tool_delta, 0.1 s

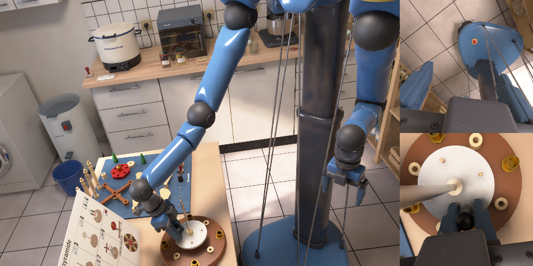R -204 924 739, 37 93 -5, -12 0 -99, 24. L 339 818 746, 0 100 0, -76 0 65, 94. Base. Camera 1008, -8 57 82, 99 14 0

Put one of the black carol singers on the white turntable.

R500500500500500500515
